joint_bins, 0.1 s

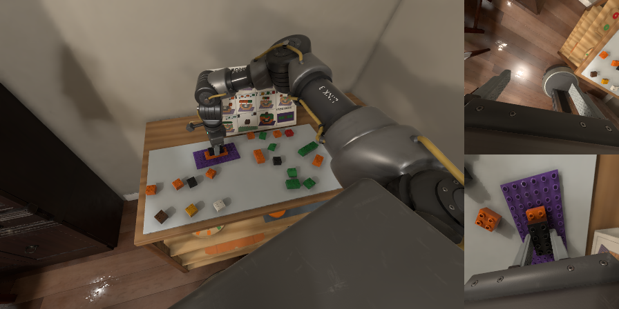R joints 94 23 -117 80 -66 8 -110, 588 -231 50, 0 0 -100, 98 -20 0, 31. L joints 146 39 -138 96 -81 39 132, 494 405 375, 0 0 -100, 0 -100 0, 110. Torso joints 687. Base. Head -30 50. Camera 116 -38 618, 56 -32 -77, -50 -87 0

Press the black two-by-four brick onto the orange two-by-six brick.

128 128 128 128 128 128 128 0 128 128 128 128 128 128 128 255 128 128 128 128 128 128
